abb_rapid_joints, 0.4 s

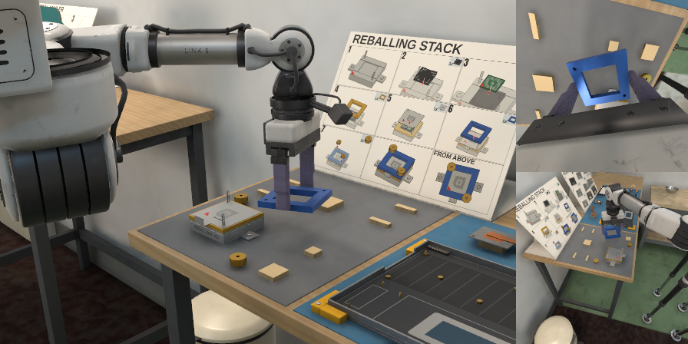R joints -90 98 88 116 -102 -88 23, 607 217 83, -3 -6 -100, -74 -66 7, 89. Torso joints 604. Base. Camera 189 -650 471, 36 87 -34, 92 -40 -5
MoveAbsJ [-89.9,98.2,88.4,115.9,-102.1,-88.1,22.5], vmax, fine, tool0;
g_MoveTo 89.2;
Set_torso [604.0];
Set_base [0.0,0.0,0.0];

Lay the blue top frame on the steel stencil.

MoveAbsJ [-101.3,101.8,89.4,118.2,-102.7,-85.4,-9.8], vmax, fine, tool0;
g_MoveTo 79.3;
Set_base [-0.1,0.2,0.0];
